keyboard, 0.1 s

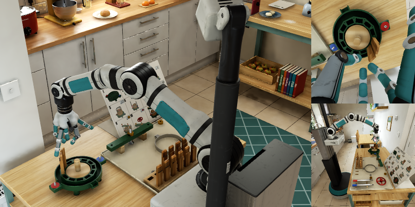R -371 1033 1400, -2 100 0, -86 -2 51, 22, tips 0 -19 146, 112 -36 130, 11 16 147, -11 15 147, -111 -36 131. Base. Camera 1251, 0 52 85, 100 0 0

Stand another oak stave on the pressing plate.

> d25 r9 s4 e12
